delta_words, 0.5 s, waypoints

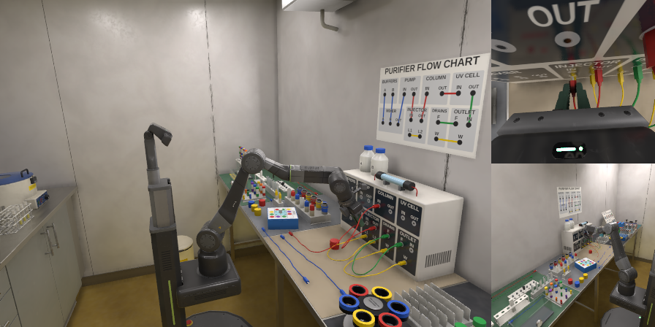R 473 565 1167, 48 87 14, 27 0 -96, 13. Base. Camera 683, -1 23 97, 100 4 0

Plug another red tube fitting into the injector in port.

R right 16 up 1 away 5 tipright 1 close 13 B500500500
